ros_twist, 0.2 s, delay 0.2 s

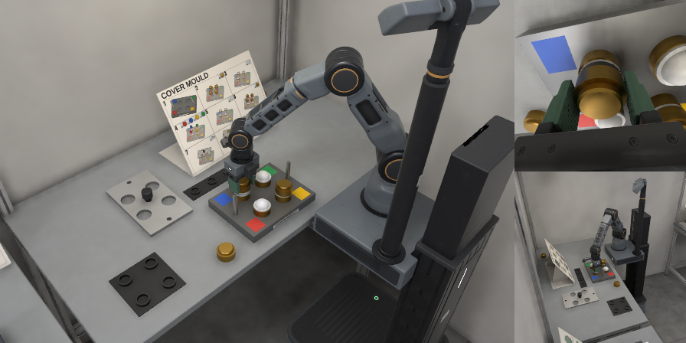R 402 281 964, 1 1 -100, -2 -100 -1, 53. Base. Camera -421 1027 1967, 54 -53 -65, -70 -72 1

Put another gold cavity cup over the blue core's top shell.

twist: {linear: {x: 0.001, y: -0.002, z: -0.010}, angular: {x: 0.00, y: 0.00, z: 0.00}}
gripper: {position: 0.066}
cmd_vel: {linear: {x: 0.000, y: 0.000}, angular: {z: 0.00}}
